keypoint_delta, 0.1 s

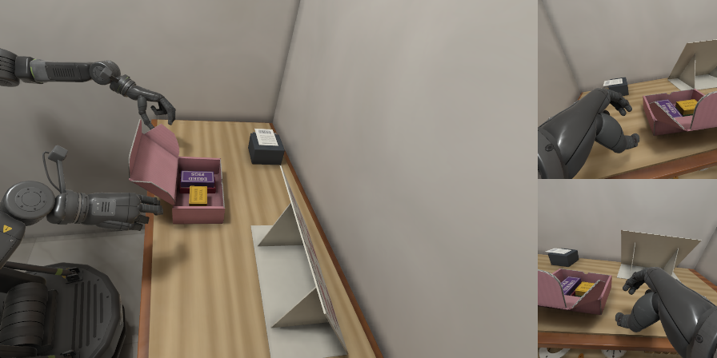R -196 555 469, 27 79 55, 95 -30 -3, 45, tips 15 17 124, 23 76 125, 6 77 125, -10 40 66, -21 40 60. L -259 557 845, 43 79 -43, -89 29 -35, 45, tips 15 -17 124, 24 -77 125, 6 -76 125, -10 -41 66, -21 -39 60. Base. Camera 716, 12 65 75, 98 -19 0

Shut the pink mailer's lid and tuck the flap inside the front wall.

R471525512556486507539482474t500500500i501500499m501500500r500500500l500500500 L477524480549488506536477540t500500500m500500500r500500500l500500500 B500500500
